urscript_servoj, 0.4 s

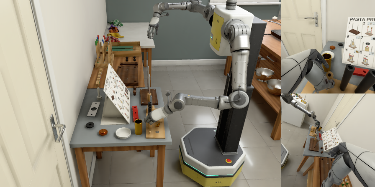R joints 11 88 -6 119 109 -62 -32, 503 -419 374, 0 0 -100, 50 87 0, 104, tips 9 -10 133, 25 112 135, 6 113 135, -11 113 131. L joints -2 34 -12 100 23 -41 61, 589 380 83, 29 -50 -82, -87 -50 0, 25, tips 14 -22 134, 16 -80 135, 7 -47 80, -11 -43 71. Torso joints 854. Base. Camera 684 1612 1007, -3 -86 -51, -100 3 0
servoj([0.1962, 1.5320, -0.1108, 2.0730, 1.9018, -1.0846, -0.5513]) # right
rq_move(0) # right
set_thumb([0.009, -0.010, 0.133]) # right
set_index([0.025, 0.112, 0.135]) # right
set_middle([0.006, 0.113, 0.135]) # right
set_ring([-0.011, 0.113, 0.131]) # right
servoj([-0.0329, 0.5929, -0.2175, 1.7440, 0.4099, -0.7151, 1.0723]) # left
rq_move(193) # left
set_thumb([0.014, -0.022, 0.134]) # left
set_index([0.016, -0.080, 0.135]) # left
set_middle([0.007, -0.047, 0.080]) # left
set_ring([-0.011, -0.043, 0.071]) # left
set_torso([0.854])
set_base([0.000, 0.000, 0.0000])

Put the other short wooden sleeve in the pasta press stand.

set_middle([0.007, 0.113, 0.135]) # right
servoj([-0.0297, 0.5697, -0.2274, 1.6869, 0.4024, -0.6687, 1.0511]) # left
set_base([0.000, 0.000, -0.0001])
